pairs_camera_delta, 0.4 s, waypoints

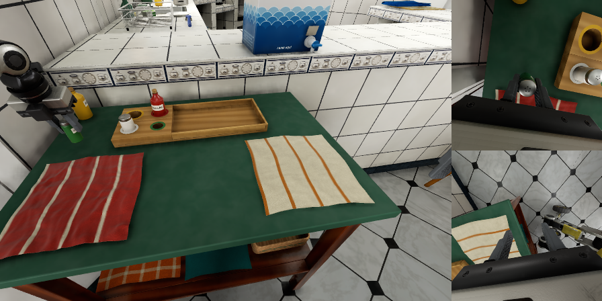R 349 58 288, 0 74 67, 9 67 -74, 60. L -435 -64 545, -4 54 84, 98 -12 13, 30. Base. Head 15 42. Camera 1157, 0 -74 -67

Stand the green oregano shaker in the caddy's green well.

R: position x=+0 y=+0 z=+0 | L: position x=+49 y=-57 z=-26 grip=-6 | base forward=+0 left=+0 turn_left=+0.0 | head pan=-0.1 tilt=+0.0
